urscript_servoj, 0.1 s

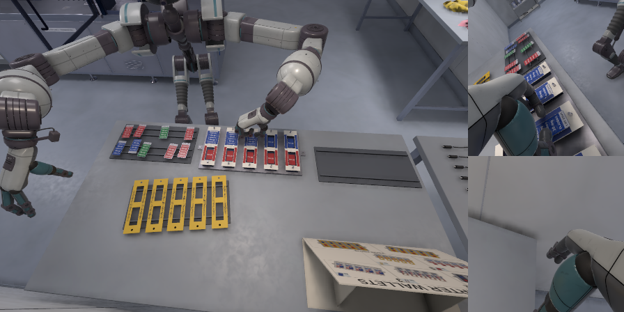R joints 131 45 -79 78 -122 87 -120, 948 -356 161, 0 0 -100, 86 -51 0, 119, tips 21 -14 152, 30 130 154, 6 130 155. L joints 130 63 -90 97 121 -80 -68, 699 315 45, 3 10 -99, 17 98 10, 11, tips 24 -36 133, 26 -80 135, 9 -54 89. Torso joints 277. Base. Camera 1284 214 761, -57 2 -82, 8 100 -3
servoj([2.2870, 0.7780, -1.3772, 1.3583, -2.1363, 1.5233, -2.0878]) # right
rq_move(0) # right
set_thumb([0.021, -0.014, 0.152]) # right
set_index([0.030, 0.130, 0.154]) # right
set_middle([0.006, 0.130, 0.155]) # right
servoj([2.2773, 1.1018, -1.5760, 1.6996, 2.1034, -1.3882, -1.1784]) # left
rq_move(232) # left
set_thumb([0.024, -0.036, 0.133]) # left
set_index([0.026, -0.080, 0.135]) # left
set_middle([0.009, -0.054, 0.089]) # left
set_torso([0.277])
set_base([0.000, 0.000, 0.0000])

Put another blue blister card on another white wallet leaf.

set_index([0.026, -0.081, 0.135]) # left
set_middle([0.008, -0.054, 0.092]) # left
set_base([0.000, 0.000, 0.0002])
